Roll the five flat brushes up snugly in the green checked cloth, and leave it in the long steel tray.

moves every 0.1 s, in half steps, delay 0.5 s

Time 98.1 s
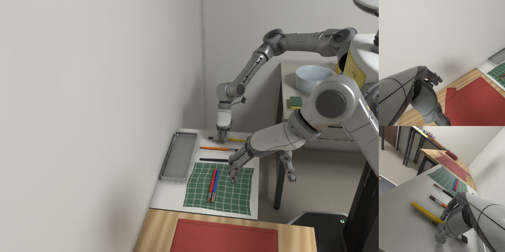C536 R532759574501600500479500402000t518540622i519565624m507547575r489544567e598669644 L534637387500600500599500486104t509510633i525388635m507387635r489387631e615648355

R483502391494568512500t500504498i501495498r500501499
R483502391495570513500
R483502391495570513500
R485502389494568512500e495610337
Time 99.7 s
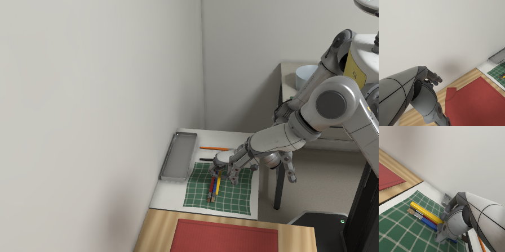C536 R518752500480598504404479520000t518540622i519564624m507548570r489545562e599726567 L534637387500600500599500486104t509510633i525388635m507387635r489387631e614648355

hold
R502498502
hold
hold
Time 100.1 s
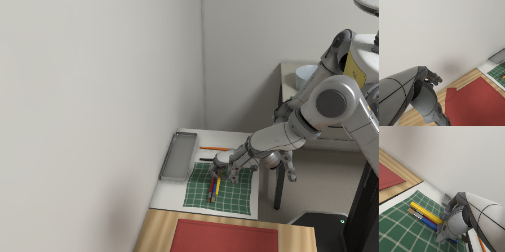C536 R518752500480598504404479520000t518540622i519564624m507548570r489545562e599726567 L534637387500600500599500486104t509510633i525388635m507387635r489387631e615648355

R502516502500502500500
R502534502
R502538502
R502532502
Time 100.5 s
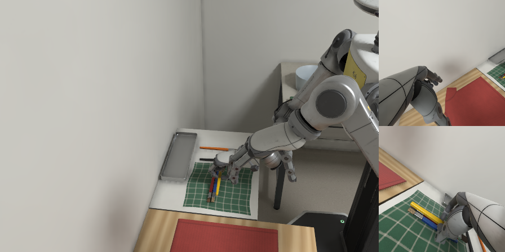C536 R518752500480598505404479519000t518540622i519564624m507548570r489545562e599726567 L534637387500600500599500486104t509510633i525388635m507387635r489387631e615648355

R502520502
hold
hold
hold
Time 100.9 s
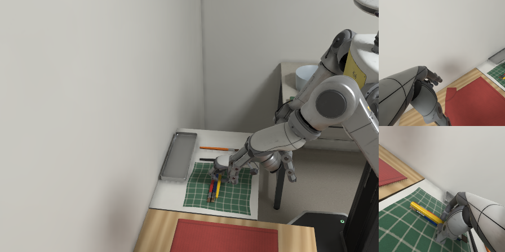C536 R518757500480598505404479520000t518540622i519564624m507548570r489545562e600727566 L534637387500600500599500486104t509510633i525388635m507387635r489387631e615648355

hold
hold
hold
R500496502
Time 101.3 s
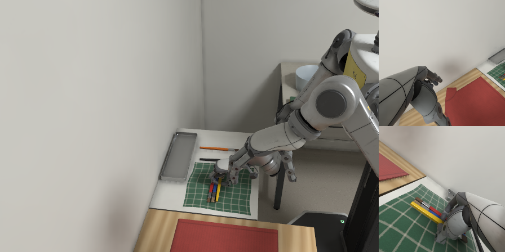C536 R518761500480598505404479520000t518540622i519564624m507548570r489545562e601728566 L534637387500600500599500486104t509510633i525388635m507387635r489387631e615648355

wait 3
Rt500502500i500498499
R502496502t500499500i500499500
R502494502i500501500
hold
R502496502t500499500i500501500
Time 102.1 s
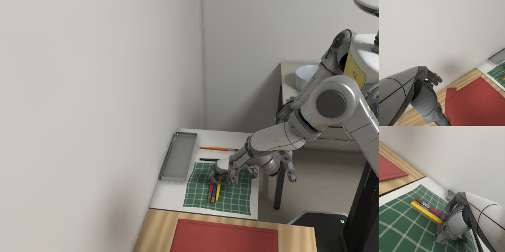C536 R518761500480598505404479520000t518540622i519564624m507548570r489545562e601727566 L534637387500600500599500486104t509510633i525388635m507387635r489387631e615648355

R502492502i500501500
R502472502t499496500i499504500e488494501
R502452508500496500500t499495500m500499503r500499502e484490510
R502446526502478498500i499502500m500499506r500499505e484488545
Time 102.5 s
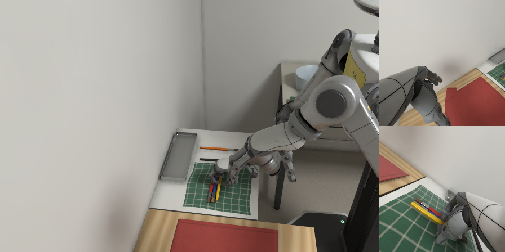C536 R518760500480598505404479520002t518538622i519565624m507548570r489545562e601727566 L534637387500600500599500486104t509510633i525388635m507387635r489387631e615648355

R503452549503458495500m500500507r500499506e483484588
R505470569505438493500m499500506r500499506e486472628
R505488583506426490500m499500504e488452655
R506496587506420490500r500500502e485430659
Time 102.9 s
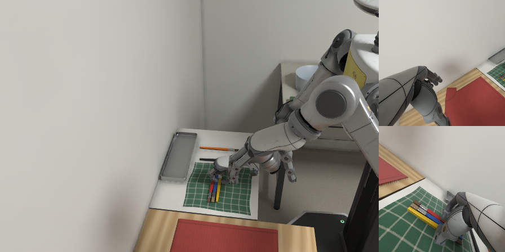C536 R518756500480598504404479520006t517536622i518568624m507548570r489545562e600727567 L534637387500600500599500486104t509510633i525388635m507387635r489387631e615648355

R505498585506418488500m500500502r500500501e480406652
R505498585506418488500e472382638
R504498587504420489500
R506498587503422487500
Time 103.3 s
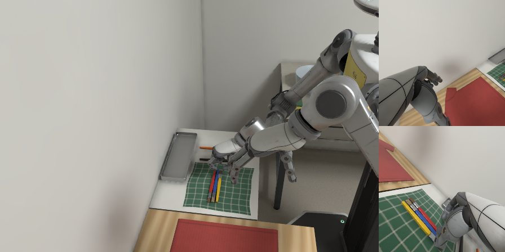C536 R519748511483598501403483483009t517533622i518570624m507547578r489544569e598723585 L534637387500600500599500486104t509510633i525388635m507387635r489387631e614648355

R503496584503426487500
R501494574504436489500e457382526
R499494560502448491500
R502494534501468494500
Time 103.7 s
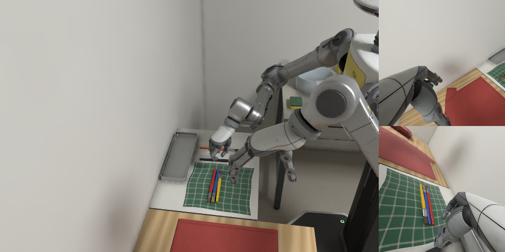C536 R520749529490600499430493429009t517533622i518570624m507546580r489543571e594704617 L534637387500600500599500486104t509510633i525388635m507387635r489387631e615648355

hold
hold
hold
R503518524t500499500
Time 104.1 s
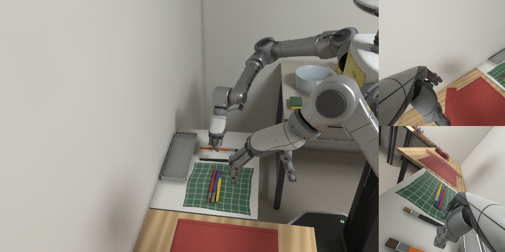C536 R521749546498600500474499403009t517533622i518570624m507546580r489543571e585675632 L534637387500600500599500486104t509510633i525388635m507387635r489387631e615648355

R504536544t500497500i500502500
R505548550500498500500
R506552546
R506548527
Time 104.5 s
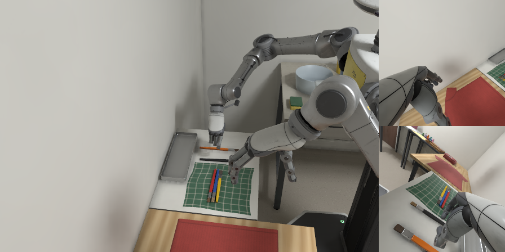C536 R521748549500600500483500401009t517533622i518570624m507546580r489543571e583671632 L534637387500600500599500486104t509510633i525388635m507387635r489387631e615648355

R502534510
R503518503
hold
hold
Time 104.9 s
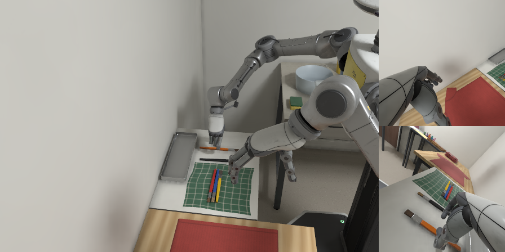C536 R522757557500600500484500401013t516530622i518572624m507547580r489543571e586674633 L534637387500600500599500486104t509510633i525388635m507387635r489387631e615648355

hold
Rt500502500i500498500
R502502502t501505500i500495500
Rt501505500
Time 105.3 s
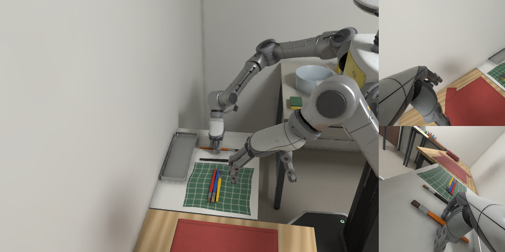C536 R522763559500600500484500401013t516530622i518571624m507547580r489543571e588678633 L534637387500600500599500486104t509510633i525388635m507387635r489387631e615648355

Rt501505500i501495500
Rt501505500i501495500
Rt501505500
Rt501505500i500496501
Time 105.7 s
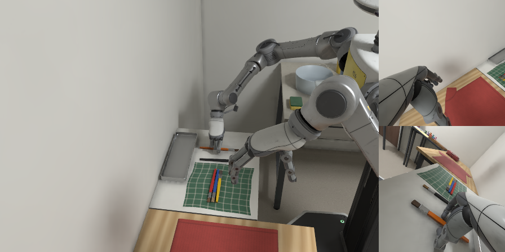C536 R522763559500600500484500401012t516531622i518571624m507547580r489543571e588678633 L534637387500600500599500486104t509510633i525388635m507387635r489387631e615648355

Rt500501499i500499500
Rt500504498i500497498m500500498r500500498
Ri500496498m500500496r500500497
R502496502t500505499r500500497
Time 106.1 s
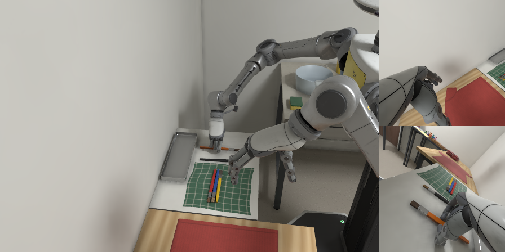C536 R522763559500600500484500401002t517537622i519565623m507547580r489543571e588678633 L534637387500600500599500486104t509510633i525388635m507387635r489387631e615648355

R502476502m500500497r500500497e493482504
R502454498500504500500t500504499m500500497r500500497
R497444478500520500500i501495498m500500497r500500497
R495446452500538500500m500500497r500501497
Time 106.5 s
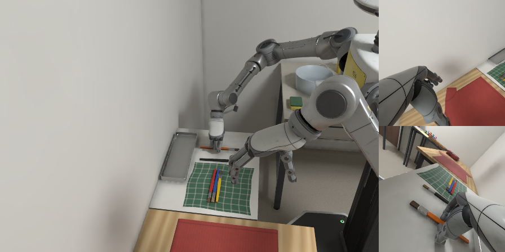C536 R522763559500600500484500401000t518539622i519564623m507547579r489543570e588678633 L534637387500600500599500486104t509510633i525388635m507387635r489387631e615648355

R494466428500556500500t500504498m500500497e506548482
R490488410500570500500e515604458
R488498402500578502500t500504498m500501498r500501498e511624430
R485498399499582504500
